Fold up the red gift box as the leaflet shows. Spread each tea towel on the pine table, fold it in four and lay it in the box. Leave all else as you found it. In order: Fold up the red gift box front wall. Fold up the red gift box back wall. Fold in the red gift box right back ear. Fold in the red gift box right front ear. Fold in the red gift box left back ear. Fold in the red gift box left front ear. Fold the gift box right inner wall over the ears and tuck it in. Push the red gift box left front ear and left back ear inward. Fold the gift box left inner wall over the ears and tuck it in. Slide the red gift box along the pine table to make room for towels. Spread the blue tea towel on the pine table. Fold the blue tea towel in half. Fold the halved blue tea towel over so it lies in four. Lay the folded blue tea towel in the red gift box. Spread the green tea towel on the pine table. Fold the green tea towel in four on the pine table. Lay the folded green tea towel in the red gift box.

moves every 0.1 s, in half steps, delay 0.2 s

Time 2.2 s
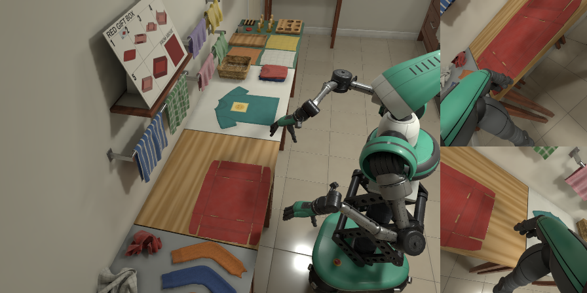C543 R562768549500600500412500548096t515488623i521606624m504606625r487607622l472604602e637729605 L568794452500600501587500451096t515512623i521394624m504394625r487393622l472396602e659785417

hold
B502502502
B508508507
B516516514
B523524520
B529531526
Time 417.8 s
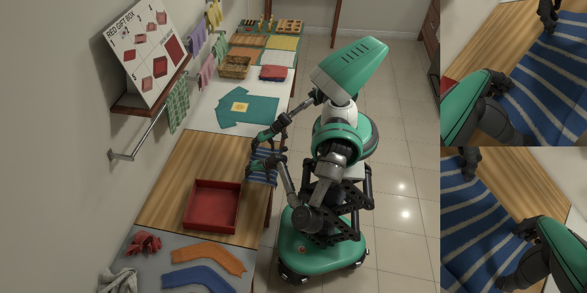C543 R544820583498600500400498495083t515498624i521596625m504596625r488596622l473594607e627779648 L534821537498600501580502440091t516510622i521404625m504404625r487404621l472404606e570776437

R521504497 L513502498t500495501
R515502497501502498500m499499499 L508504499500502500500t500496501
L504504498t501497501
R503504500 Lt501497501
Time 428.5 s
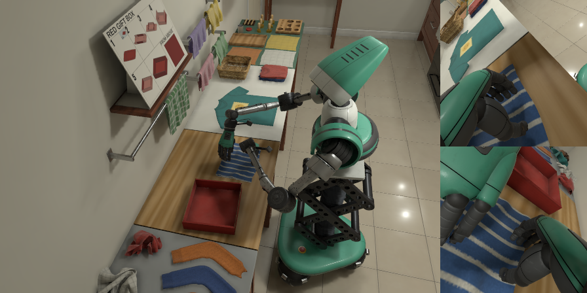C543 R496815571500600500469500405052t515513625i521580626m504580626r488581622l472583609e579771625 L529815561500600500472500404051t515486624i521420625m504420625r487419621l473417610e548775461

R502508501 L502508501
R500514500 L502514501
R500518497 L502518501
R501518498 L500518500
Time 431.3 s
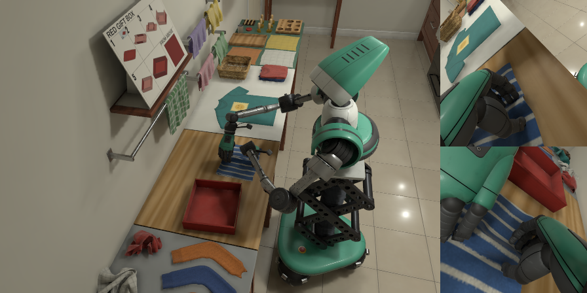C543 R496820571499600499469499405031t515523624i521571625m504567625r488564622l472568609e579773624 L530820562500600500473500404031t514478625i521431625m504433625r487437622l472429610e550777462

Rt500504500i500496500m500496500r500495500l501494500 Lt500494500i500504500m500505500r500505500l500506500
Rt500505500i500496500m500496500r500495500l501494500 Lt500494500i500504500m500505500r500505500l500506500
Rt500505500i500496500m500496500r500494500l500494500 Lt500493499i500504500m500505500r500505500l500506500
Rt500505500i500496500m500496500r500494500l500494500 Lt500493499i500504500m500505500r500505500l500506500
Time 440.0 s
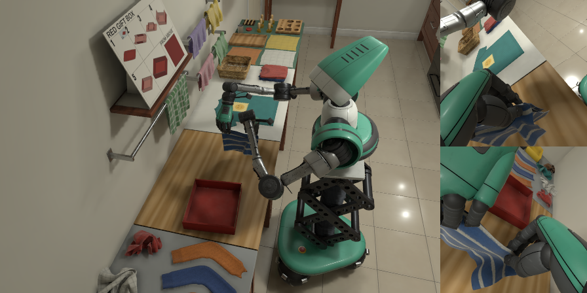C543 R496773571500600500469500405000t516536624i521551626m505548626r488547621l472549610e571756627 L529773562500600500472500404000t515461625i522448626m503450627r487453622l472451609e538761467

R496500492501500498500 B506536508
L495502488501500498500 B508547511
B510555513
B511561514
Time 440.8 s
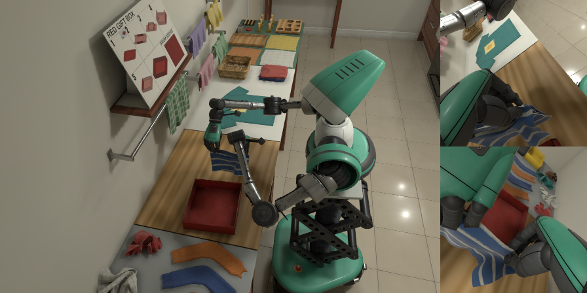C543 R479773530501600500474500403000t516536624i521551626m505548626r488547621l472549610e549756586 L513773522500600500477500403000t515461625i522448626m503450627r487453622l472451609e526761424

B507540510
B505528507
B503515503
hold
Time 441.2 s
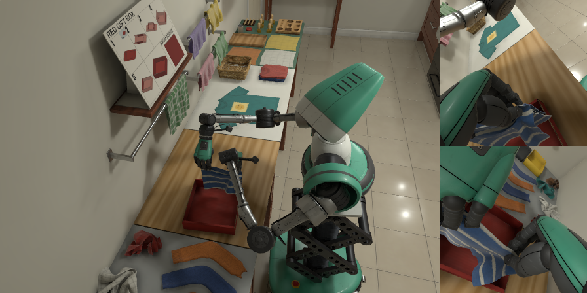C543 R471773506501600501478501403000t516536624i521551626m505548626r488547621l472549610e540756568 L504773499501600500480500402000t515461625i522448626m503450627r487453622l472451609e522761405

hold
hold
hold
hold
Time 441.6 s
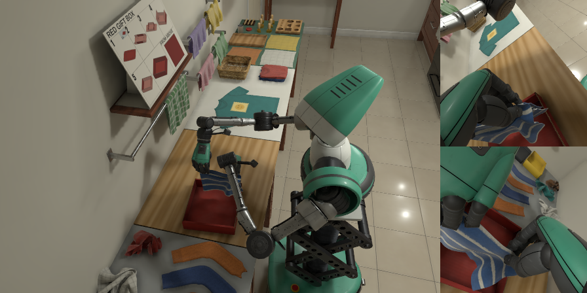C543 R470773505500600500478500402000t516536624i521551626m505548626r488547621l472549610e539756567 L504773498500600500481500402000t515461625i522448626m503450627r487453622l472451609e522761404

hold
hold
hold
hold
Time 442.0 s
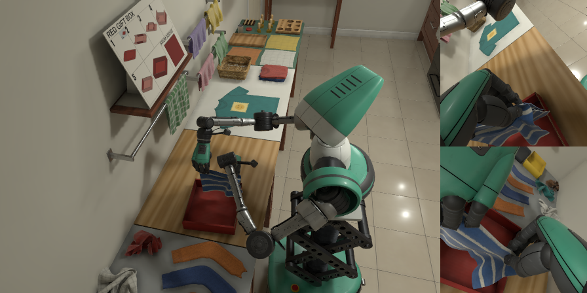C543 R470773504501600500478500402000t516536624i521551626m505548626r488547621l472549610e539756567 L504773497500600500481500402000t515461625i522448626m503450627r487453622l472451609e522761404

hold
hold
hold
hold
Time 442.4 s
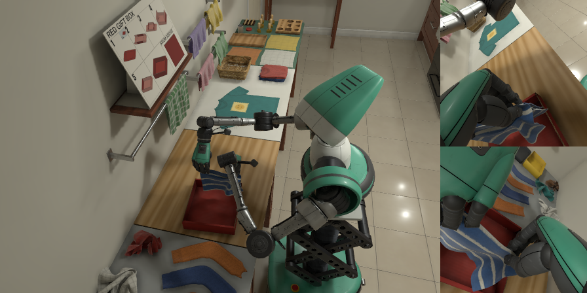C543 R470773504501600500478500402000t516536624i521551626m505548626r488547621l472549610e539756567 L504773498500600500481500402000t515461625i522448626m503450627r487453622l472451609e522761404

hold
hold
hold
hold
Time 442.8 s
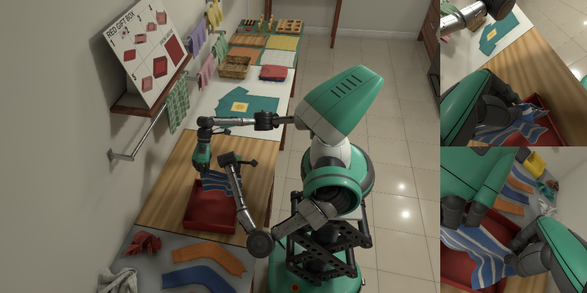C543 R470773504501600500478500402000t516536624i521551626m505548626r488547621l472549610e539756567 L504773498500600500481500402000t515461625i522448626m503450627r487453622l472451609e522761404

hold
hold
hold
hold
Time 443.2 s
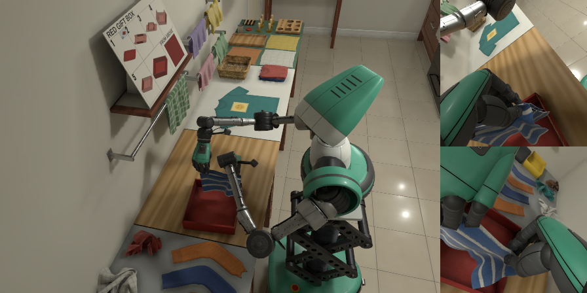C543 R470773504501600500478500402000t516536624i521551626m505548626r488547621l472549610e539756567 L504773498500600500481500402000t515461625i522448626m503450627r487453622l472451609e522761404

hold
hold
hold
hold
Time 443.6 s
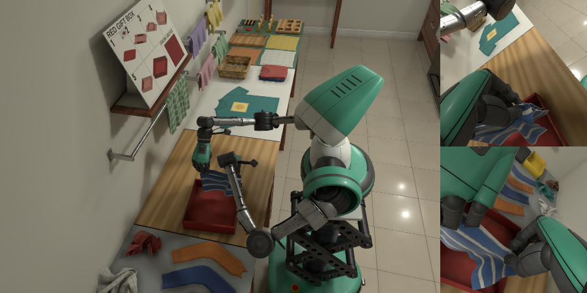C543 R470773504501600500478500402000t516536624i521551626m505548626r488547621l472549610e539756567 L504773498500600500481500402000t515461625i522448626m503450627r487453622l472451609e522761404

R495504503 L496504505
R491510508 L491510508
R485516511500498500500 L486516514
R483522514 L484522516
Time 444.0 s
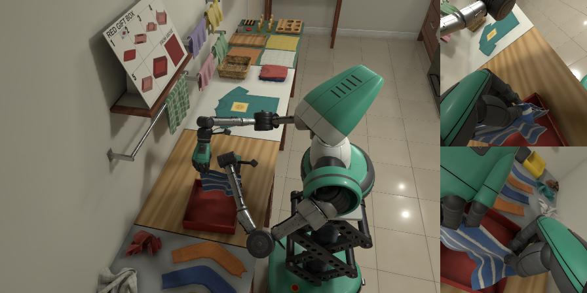C543 R470773505500600500478500402000t516536624i521551626m505548626r488547621l472549610e539756567 L503774498500600500481500402000t515461625i522448626m503450627r487453622l472451609e521762405

R484526513 L486526517
R487528512502498501500 L488528514
R491530511 L493530515502498501500
R494532508 L497532513
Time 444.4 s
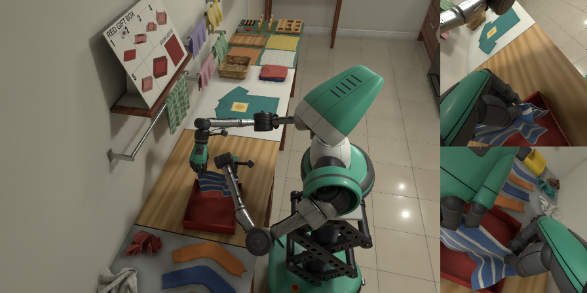C543 R466778507501600500479500402000t516536624i521551626m505548626r488547621l472549610e539757566 L500778502501600500481500402000t515461625i522448626m503450627r487453622l472451609e521763408

R496536507499500502500 L498534512
R496536507 L498536512
R498536506 L501536508
R498534499 L502532504
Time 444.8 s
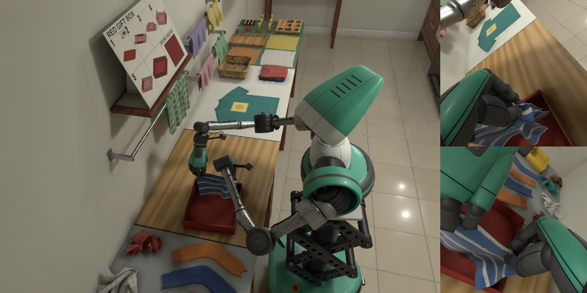C543 R465786509500600500479500402000t516536624i521551626m505548626r488547621l472549610e541760566 L499785504500600500482500402000t515461625i522448626m503450627r487453622l472451609e522766409

R499532492 L500530494
R497528485 L499530486
R495526478 L498528477
R495526472 L496528471
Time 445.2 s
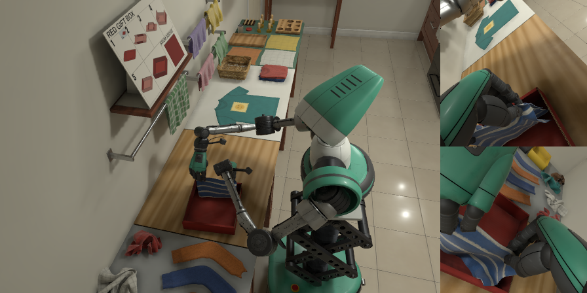C543 R464793508500600500479500402000t516536624i521551626m505548626r488547621l472549610e541762564 L499793504500600500481500402000t515461625i522448626m503450627r487453622l472451609e524769408

R495524469 L495526469
R495522469 L495524469
R495522469 L496522471
R495522472 L496522471
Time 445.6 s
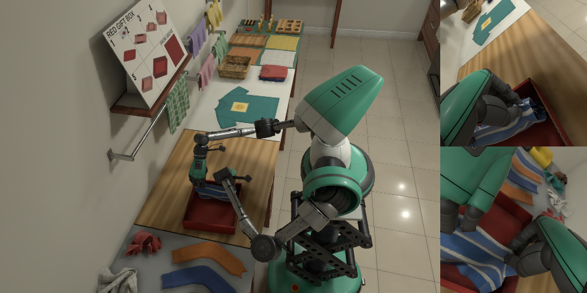C543 R463798503500600500479500402000t516536624i521551626m505548626r488547621l472549610e540764560 L498798499500600501482501402000t515461625i522448626m503450627r487453622l472451609e528770403

R495520472 L496520471
R493518471 L495520469
R495518469 L495520469
R495518469 L496520468
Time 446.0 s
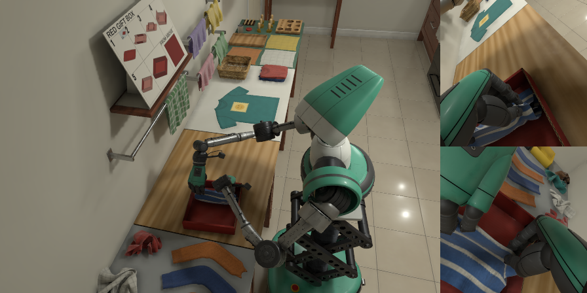C543 R462803496500600500479500402000t516536624i521551626m505548626r488547621l472549610e539764555 L497803492500600501481501402000t515461625i522448626m503450627r487453622l472451609e531771398

R495520469 L496520468
R493518471 L495520469
R493518471 L495518469
R495518469 L496518468
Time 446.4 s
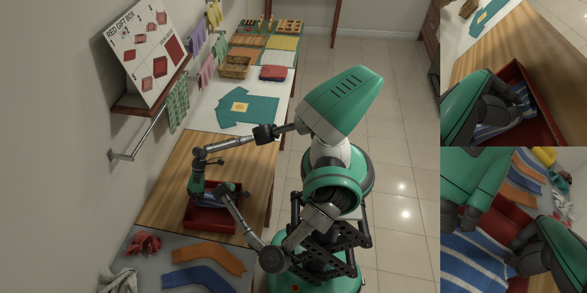C543 R461807490500600500479500402000t516536624i521551626m505548626r488547621l472549610e538764550 L496807486500600501481501402000t515461625i522448626m503450627r487453622l472451609e534771393

R495518469 L496520468
R493518471 L496520471
R493520471 L496520471497500500500
R495520472e492486475 L496520471
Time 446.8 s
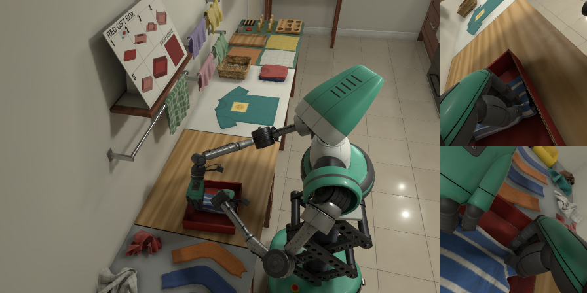C543 R460811483500600500479500402000t516536624i521551626m505548626r488547621l472549610e537764543 L495811479500600501481501402000t515461625i522448626m503450627r487453622l472451609e537771389

R495518475e491484479 L496520473
R497516479e493488481 L497516476
R497514485e493494484 L499514483
R498508487e495494488 L498510487
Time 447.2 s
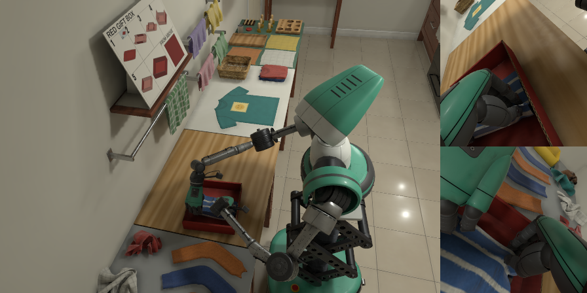C543 R459815478500600500479500402000t516536624i521551626m505548626r488547621l472549610e535761538 L493816473500600500481500402000t515461625i522448626m503450627r487453622l472451609e539770386

R498504493 L499506492
hold
hold
hold
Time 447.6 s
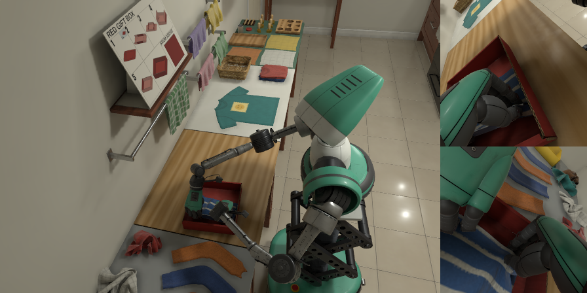C543 R459817475500600500479500402000t516536624i521551626m505548626r488547621l472549610e535760537 L493817471500600500481500402000t515461625i522448626m503450627r487453622l472451609e540770385

Rt505539479i497478489m500489493r499502501l500502500 Lt506459477i497523489m503513493r500498500l500498501
Rt502521491i499493496m499501497r499509501l499509501 Lt503479490i499508495m502501496r500492500l498492501
Rt500498499i500511500m499511499r500517501l499521501 Lt501504498i499490499m501487499r499482500l499483501
Rt499489500i499517500m500516500r500518500l500522500 Lt500514500i499484501m501484500r499483501l500482500
Rt499485501i499517499m500517500l501513499 Lt500517500i499484499m502484499r501491499
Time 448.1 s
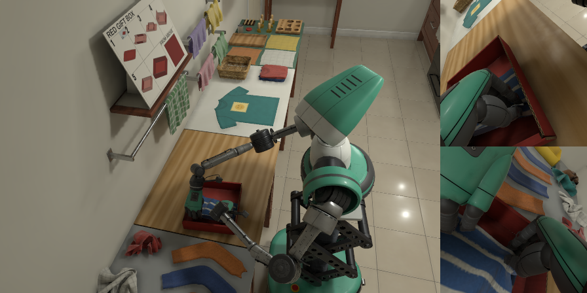C543 R459817475500600500479500402000t516537624i522552626m504551625r487552622l472554610e535760537 L493817471500600500481500402000t515461624i522446626m502448626r487449622l472446610e540770385

Rr500507499 Li500490500m502490500r501493499l501493499
Rt500496501i500503500m500505500l501500499 Lt500504500i500498499m501496499
Lm500500501r500496500
Rm500499500 Lm500501500
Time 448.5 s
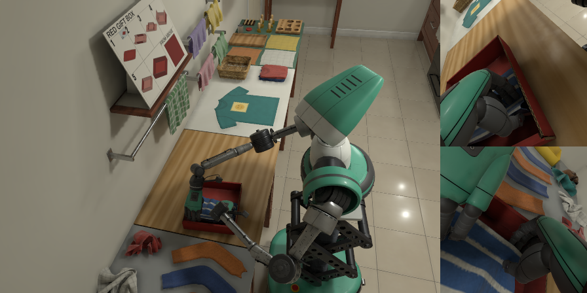C543 R459817475500600500479500402030t515524624i521570625m504569625r487568622l472571610e535760537 L493818471500600500481500402031t515476624i521430625m504430625r488434621l472430609e540770385

Rt500501500m500499500 Lm500501500
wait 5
R501498498 L500498500
R501494498e496492507 L500494500
R503488500 L500488500
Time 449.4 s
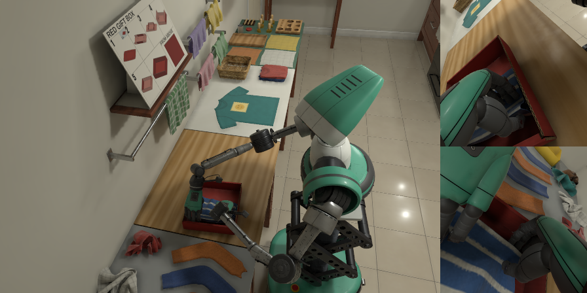C543 R459817475500600500479500402029t515525625i521569625m504568625r487569621l473571609e535760537 L493817471500600500482500402029t515475624i521431625m504431625r488431621l472429609e540770385

R503480500 L500480497
R503476497e494484510 L500474497
R501470496e493478512 L503470497
R501468498e494484513 L503468497
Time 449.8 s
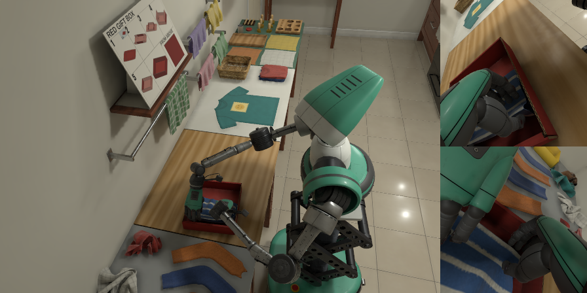C543 R459814475500600500479500402028t515525625i521569625m504568625r487569621l473571609e534758539 L493814471500600500482500402029t515475624i521431625m504431625r488431621l472429609e540769385

R504470498 L501468498
R503468500 L502468501
R503468503 L503468503
R502466504 L504466501
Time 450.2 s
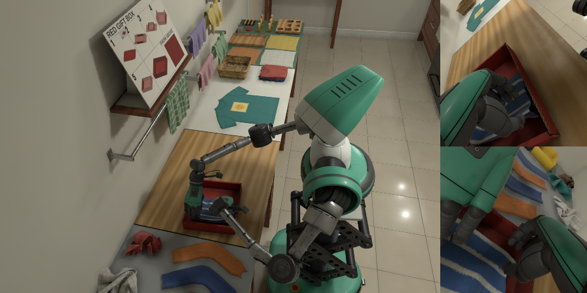C543 R460807474500600500479500402028t515525625i521569625m504568625r487569621l473571609e533756542 L493807470500600500482500402029t515475624i521431625m504431625r488431621l472429609e539767384

R502466504 L504466501
R503468503 L503470503
R503476505 L503476503
R502482504 L503480503e494490498
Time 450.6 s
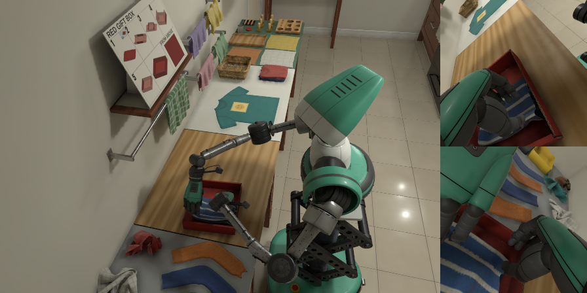C543 R460800475500600500479500402028t515525625i521569625m504568625r487569621l473571609e533754544 L494801471500600500482500402029t515475624i521431625m504431625r488431621l472429609e538766384

R500488503 L503486503e495490496
hold
R500496500
hold
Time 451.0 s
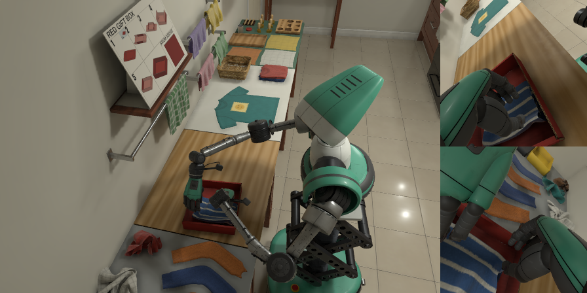C543 R460798476500600500479500402028t515525625i521569625m504568625r487569621l473571609e532753545 L495798471500600500482500402029t515475624i521431625m504431625r488431621l472429609e537764383

hold
R503504503 L499504504
R503510505 L498508506
R502516507 L498514509
R502518507 L497518510
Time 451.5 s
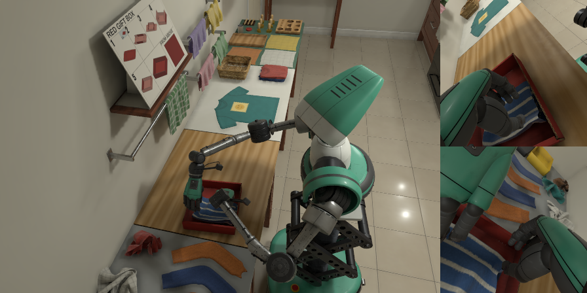C543 R460798476500600500480500402028t515525625i521569625m504568625r487569621l473571609e533753546 L494798472500600500482500402029t515475624i521431625m504431625r488431621l472429609e536765384

R504522508 L497520510
R504522508 L495522509
R502522507 L496522507
R500524503 L496524505
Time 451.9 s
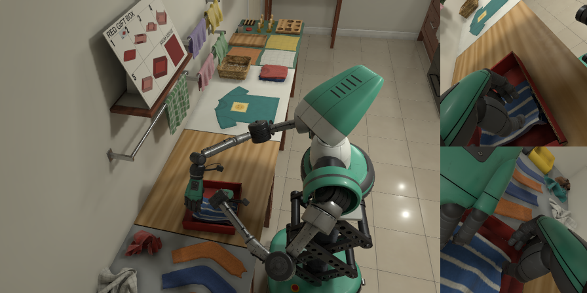C543 R461802478500600500480500402028t515525625i521569625m504568625r487569621l473571609e534756547 L494802474500600500482500402029t515475624i521431625m504431625r488431621l472429609e536766386

R500524500 L496524502
R501524498 L496524499
R501522498 L496524499
R501524496 L497524497
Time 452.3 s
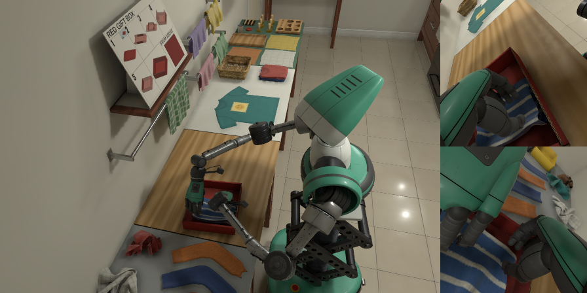C543 R461807478500600500479500402028t515525625i521569625m504568625r487569621l473571609e534758546 L493807474500600500481500402029t515475624i521431625m504431625r488431621l472429609e536768387

R498524493 L500522494
R499522492 L499522492
R499520492 L498522490
R499522492 L498522490
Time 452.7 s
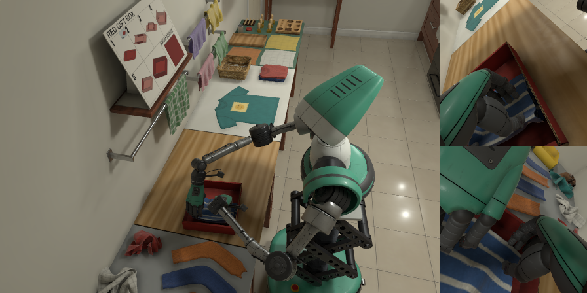C543 R461812477500600500479500402028t515525625i521569625m504568625r487569621l473571609e535759543 L492812474500600500482500402029t515475624i521431625m504431625r488431621l472429609e538769387

R499520492 L499520492
R500518494 L500518494
R500514497e497496495 L500514497
R500510497e495490496 L501510498
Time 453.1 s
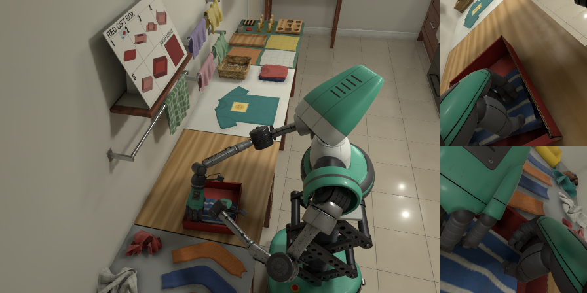C543 R460817475500600500479500402028t515525625i521569625m504568625r487569621l473571609e535760540 L492817472500600500481500402029t515475624i521431625m504431625r488431621l472429609e539770386

R498504499 L500506500
R500500500
hold
hold
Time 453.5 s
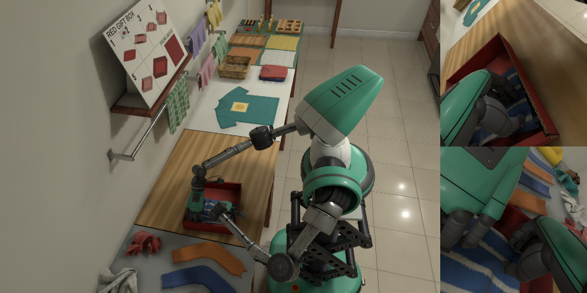C543 R460819475500600500479500402028t515525625i521569625m504568625r487569621l473571609e534759540 L491819471500600500482500402029t515475624i521431625m504431625r488431621l472429609e539771386

hold
R500498500 L501498498
R500490500 L501490498
R500480500 L500480500
R500468500 L502468501
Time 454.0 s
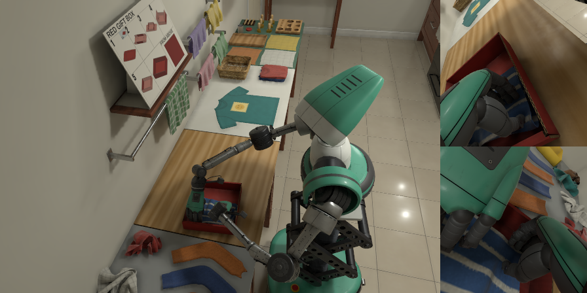C543 R460818475500600500479500402028t515525625i521569625m504568625r487569621l473571609e534759540 L492818471500600500482500402029t515475624i521431625m504431625r488431621l472429609e539770386

R500460500 L503460500
R502456501 L503456500
R500456503 L504456501
R499456504 L507456504
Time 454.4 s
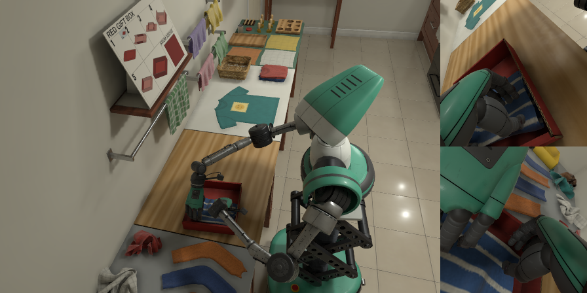C543 R460810475500600500479500402028t515525625i521569625m504568625r487569621l473571609e534757543 L492811471500600500482500402029t515475624i521431625m504431625r488431621l472429609e538768385

R500456506 L507456504
R501456508 L509456505
R502458510 L510458506
R502468507 L509466505
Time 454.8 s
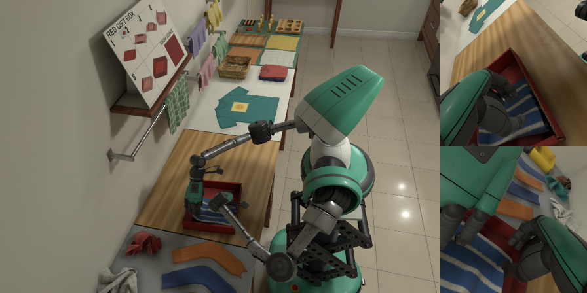C543 R460801476499600500479500402028t515525625i521569625m504568625r487569621l473571609e533754546 L493802472500600500482500402029t515475624i521431625m504431625r488431621l472429609e537766385

R500478506 L506478502
R500488503 L503488503
L502496501
hold
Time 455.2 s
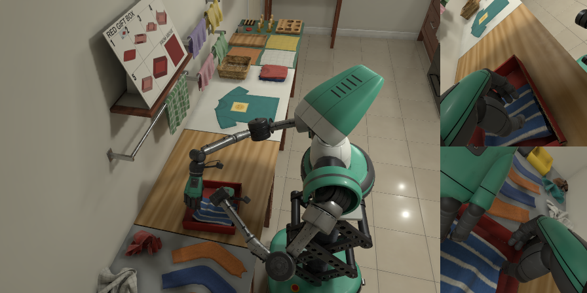C543 R460796478500600500479500402028t515525625i521569625m504568625r487569621l473571609e533752548 L495796473500600500482500402029t515475624i521431625m504431625r488431621l472429609e536765385

hold
hold
B499495499
B497485497
L502498504500500500500 B495474494
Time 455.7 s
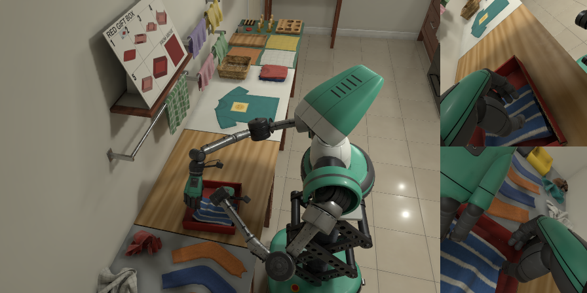C543 R461796478500600500479500402028t515525625i521569625m504568625r487569621l473571609e533752548 L495797473500600500481500402029t515475624i521431625m504431625r488431621l472429609e536765385

B493465492
B492457490
B490450489
B489446488
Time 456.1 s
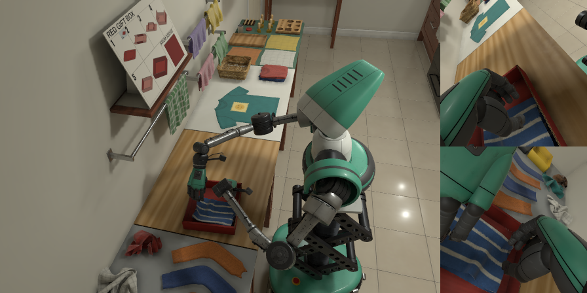C543 R466796495500600500477500403028t515525625i521569625m504568625r487569621l473571609e539752563 L500796489500600500479500402029t515475624i521431625m504431625r488431621l472429609e539765400

B489444488
L502498501 B489443488
B489445488
B490450489
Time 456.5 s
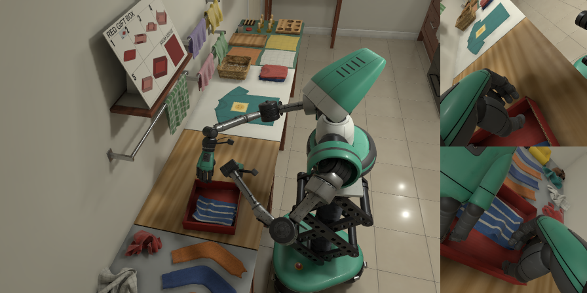C543 R475796522500600500474500403028t515525625i521569625m504568625r487569621l473571609e551752587 L509796515500600500476500403029t515475624i521431625m504431625r488431621l472429609e545765424

B492456490
B493464492
B495474494
B497485497
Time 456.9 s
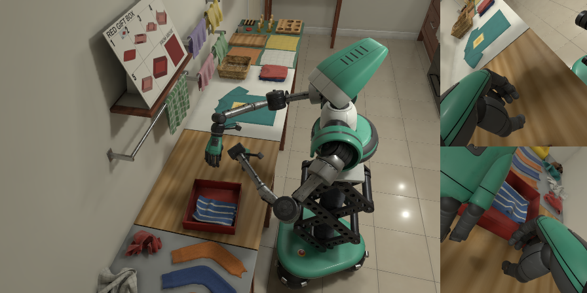C543 R483796544500600500471500404028t515525625i521569625m504568625r487569621l473571609e561752607 L517796536500600499473499404029t515475624i521431625m504431625r488431621l472429609e550765444

hold
hold
hold
hold
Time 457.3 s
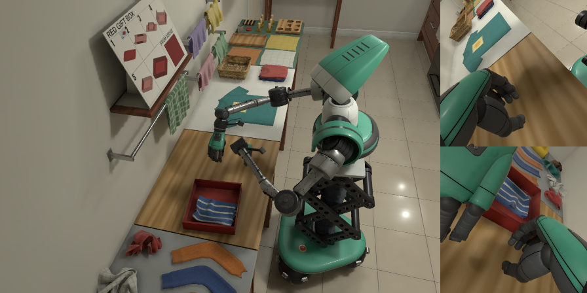C543 R485796547500600500471500404028t515525625i521569625m504568625r487569621l473571609e563752611 L518796540500600500472500404029t515475624i521431625m504431625r488431621l472429609e551765448

hold
hold
hold
hold
